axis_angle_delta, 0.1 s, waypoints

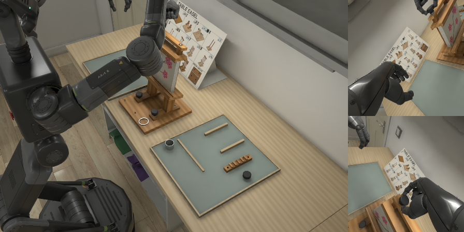R 554 37 1236, -14 4 -99, 84 53 -10, 14, tips 9 27 124, 21 67 125, 7 45 70, -10 42 61, -22 41 57. L 497 344 1190, 0 0 -100, -87 50 0, 37, tips 15 -21 124, 21 -73 125, 4 -73 125, -12 -73 122, -27 -75 109. Base. Camera -40 -1010 1887, 37 61 -70, 85 -53 0

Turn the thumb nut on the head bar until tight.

right position: 0.0 0.1 0.1; rotation: -0.83 0.53 -0.17 0.8; gripper: 0.0; thumb: 0.9 1.0 -0.2; index: -0.4 -1.0 -0.2; middle: 0.0 0.0 -0.1; little: 0.0 0.0 0.0
left position: 0.0 0.0 0.0; rotation: -0.42 0.06 0.91 0.2; gripper: 3.7; thumb: 0.0 0.0 0.0; index: 0.0 0.1 0.0; middle: 0.0 0.0 0.0; ring: 0.0 0.0 0.0; little: 0.0 0.0 0.0
base: 0.0 0.0 0.0
